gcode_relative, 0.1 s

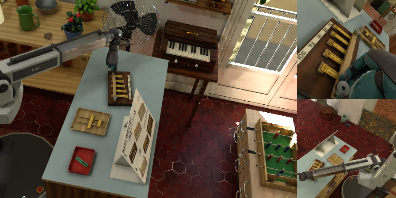R 676 344 71, 0 0 -100, -13 -99 0, 23, tips 13 28 122, 24 66 123, 6 65 123, -8 29 65, -17 31 56. Base. Camera 529 -1178 1584, 17 63 -75, 98 -10 14

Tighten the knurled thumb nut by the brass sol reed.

G91 G1 X0.0 Y0.0 Z0.0 A0.1 B0.1 C4.1 S24.0
M100 (index) -0.7 1.7 -0.7
